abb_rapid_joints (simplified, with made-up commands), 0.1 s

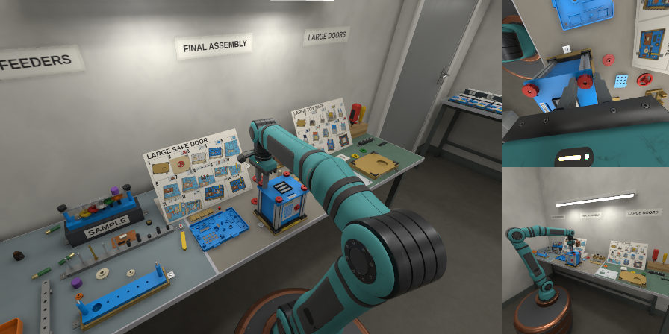R joints 27 -19 119 0 81 74, 412 -180 169, 0 0 -100, 98 -19 0, 31. Base. Camera -91 412 771, 57 -60 -56, -72 -69 1
MoveAbsJ [27.0,-19.3,118.5,-0.1,80.9,74.2], v10, fine, tool0;
g_MoveTo 30.6;
Set_base [0.0,0.0,0.0];

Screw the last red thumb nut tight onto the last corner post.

MoveAbsJ [27.0,-19.4,118.5,-0.2,81.0,40.0], v10, fine, tool0;
Set_base [0.1,0.1,0.0];
